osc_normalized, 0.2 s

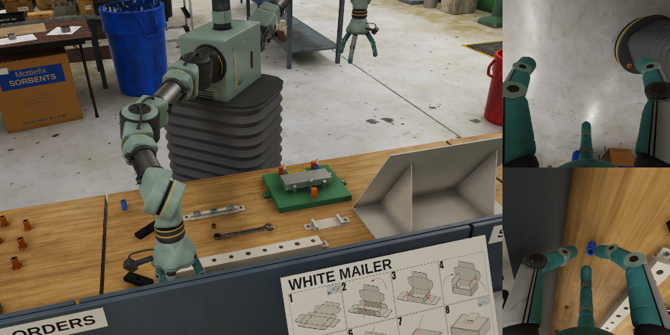R 336 -798 66, 11 -12 -99, -41 90 -16, 30, tips 0 -23 147, 20 11 147, -20 12 147. L 375 475 235, 0 0 -100, 0 -100 0, 142, tips 0 82 147, 71 -41 147, -71 -41 147. Base. Camera 780 -1321 788, -39 76 -52, 90 43 -3

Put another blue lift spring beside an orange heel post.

[-0.003, -0.005, -0.020, 0.000, 0.000, 0.000, 0.57, 0.000, 0.000, 0.000, 0.000, 0.000, 0.000, 0.000, 0.000, 0.000, 0.000, 0.000, 0.000, 0.000, 0.000, 0.000, -1.00, 0.000, 0.000, 0.000, 0.000, 0.000, 0.000, 0.000, 0.000, 0.000, 0.000, 0.000, 0.000]
